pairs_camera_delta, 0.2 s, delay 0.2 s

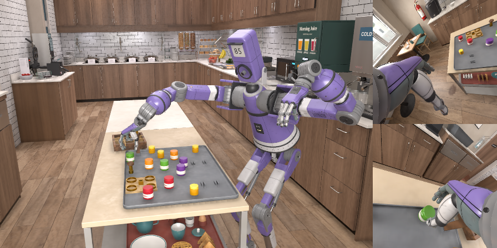R -292 122 1644, 1 96 27, -95 -7 29, 52, tips 14 13 125, 24 81 126, 6 81 125, -10 40 66. L 406 -14 1271, 2 96 27, 75 -19 63, 96, tips 15 12 123, 21 -106 124, 4 -106 125, -13 -107 122. Base. Camera 632, -2 -96 -27

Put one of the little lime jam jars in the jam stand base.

R: position x=+0 y=+25 z=+7 rotation rx=+0.0 ry=-0.2 rz=-0.1 grip=-10 thumb thumb_x=+1 thumb_y=+7 thumb_z=+0 index index_x=+0 index_y=-5 index_z=+0 middle middle_x=+0 middle_y=-5 middle_z=+0 ring ring_x=+0 ring_y=+0 ring_z=-1 | L: position x=+0 y=+0 z=+0 | base forward=+0 left=+0 turn_left=+0.0
